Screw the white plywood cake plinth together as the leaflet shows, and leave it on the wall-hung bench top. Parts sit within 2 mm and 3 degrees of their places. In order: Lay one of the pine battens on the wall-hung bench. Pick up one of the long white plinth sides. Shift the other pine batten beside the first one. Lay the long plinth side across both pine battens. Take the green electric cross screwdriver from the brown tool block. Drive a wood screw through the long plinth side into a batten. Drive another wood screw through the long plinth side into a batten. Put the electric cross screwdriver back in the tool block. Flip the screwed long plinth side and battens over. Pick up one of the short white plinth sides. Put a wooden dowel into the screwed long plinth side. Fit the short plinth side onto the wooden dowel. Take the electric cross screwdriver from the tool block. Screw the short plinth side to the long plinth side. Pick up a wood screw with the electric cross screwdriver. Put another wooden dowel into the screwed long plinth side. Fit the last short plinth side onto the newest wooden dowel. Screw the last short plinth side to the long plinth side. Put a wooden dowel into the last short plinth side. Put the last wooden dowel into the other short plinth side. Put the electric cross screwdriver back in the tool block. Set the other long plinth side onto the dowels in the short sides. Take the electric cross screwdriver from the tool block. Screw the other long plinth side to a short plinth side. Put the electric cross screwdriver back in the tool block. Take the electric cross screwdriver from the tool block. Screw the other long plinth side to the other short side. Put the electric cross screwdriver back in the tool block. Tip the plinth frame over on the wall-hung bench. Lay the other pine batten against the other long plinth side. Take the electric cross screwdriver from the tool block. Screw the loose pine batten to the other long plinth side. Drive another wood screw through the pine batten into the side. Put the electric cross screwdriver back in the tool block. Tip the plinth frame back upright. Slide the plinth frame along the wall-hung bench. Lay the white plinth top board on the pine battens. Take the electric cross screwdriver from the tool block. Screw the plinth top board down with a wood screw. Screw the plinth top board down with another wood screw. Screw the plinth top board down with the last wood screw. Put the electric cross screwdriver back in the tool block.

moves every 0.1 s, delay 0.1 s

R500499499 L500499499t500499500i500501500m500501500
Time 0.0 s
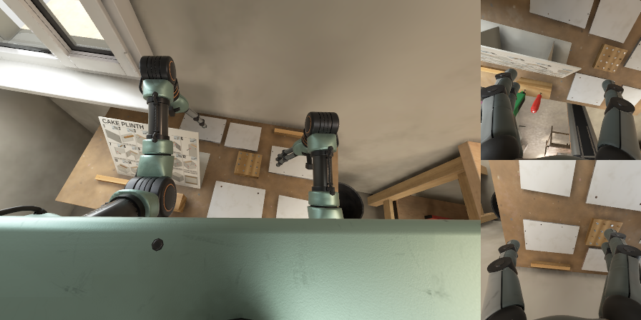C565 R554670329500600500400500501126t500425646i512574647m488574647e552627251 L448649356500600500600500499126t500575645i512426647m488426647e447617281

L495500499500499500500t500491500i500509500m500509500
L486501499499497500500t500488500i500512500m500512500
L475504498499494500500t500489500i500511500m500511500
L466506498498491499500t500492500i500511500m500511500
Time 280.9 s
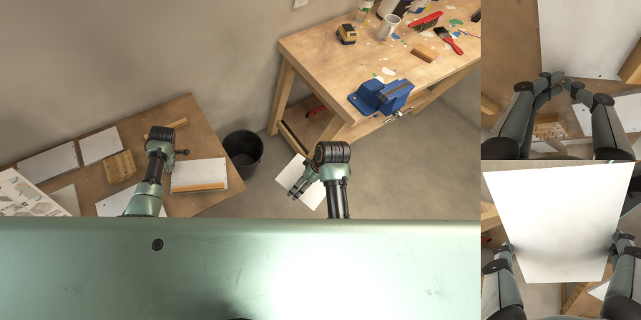C565 R561678314500600503433502426126t500419642i512581642m488581643e561628232 L424698337479598498513501401000t500512645i512495646m488496645e437626260

L500502499
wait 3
Li500501499
Lt500499500i500501500
Lt500502500i500498500m500498500
Lt500503500i500497500m500497500
Lt500505500i500496500m500495500
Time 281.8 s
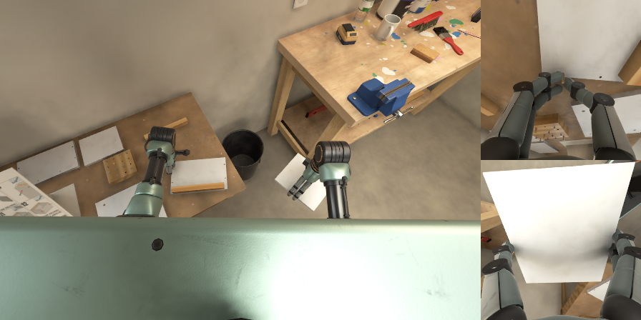C565 R561678314500600503433502426126t500419642i512581642m488581643e561628232 L424699337479598498513501401000t500512645i512495646m488496645e437626260

Lt500508500i500488500m500489501
Lt500505500m500490501
Lt500502500m500492501
hold
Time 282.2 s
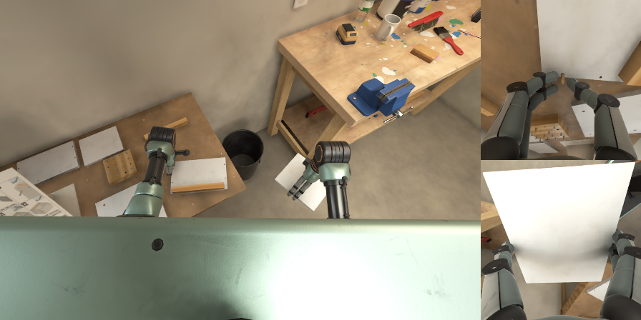C565 R561678313500600503433502426126t500419642i512581642m488581643e561628232 L424699337479598498513501401016t500519645i512486646m488487646e437626260

Lm500498500
hold
Lm500499500
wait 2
L500494499
L500490499
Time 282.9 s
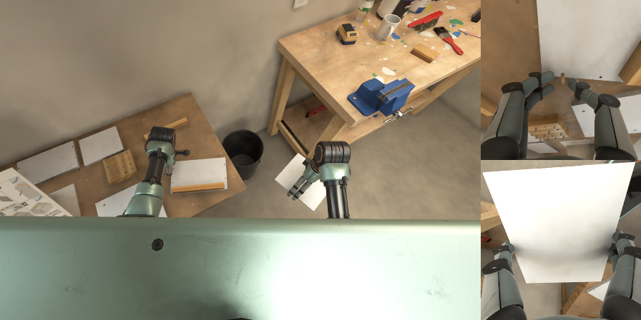C565 R561678313500600503433502426126t500419642i512581642m488581643e561628232 L424699337479598498513501401020t500519645i512482646m488483646e437626260

L500488502
L501489505
L502492509
L502498510
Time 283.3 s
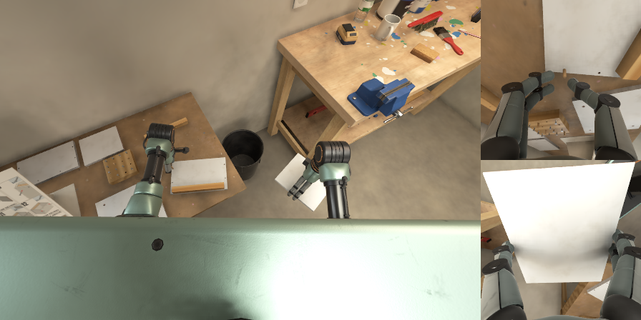C565 R561678314500600503433502426126t500419642i512581642m488581643e561628232 L424694338479598498513501401020t500519645i512482646m488482646e437625261

L501502507
L501503502
L500503499
L500503499
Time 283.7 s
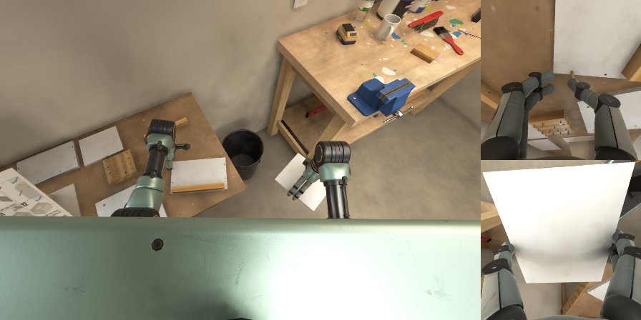C565 R561678313500600503433502426126t500419642i512581642m488581643e561628232 L425695341479598498513501401020t500519645i512482646m488482646e437625263

L500504499
L500505499
L500506499
L499505500
